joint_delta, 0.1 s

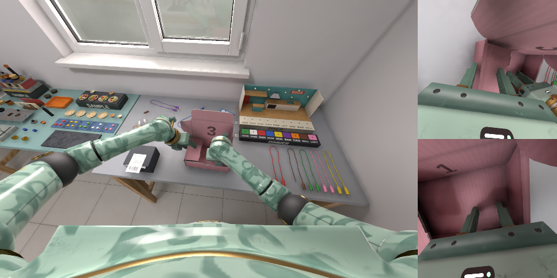R joints 24 4 -46 83 38 -103 83, 433 -48 17, 26 -3 -96, -10 -99 0, 40. L joints 50 33 -74 87 78 -61 57, 482 94 72, 21 -42 -88, -19 -90 38, 44. Torso joints 426. Base. Head 0 54. Camera 109 0 653, 58 0 -81, 0 -100 0

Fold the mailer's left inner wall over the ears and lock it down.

R503500494480493522494501 L517475456514390449619497 E501500
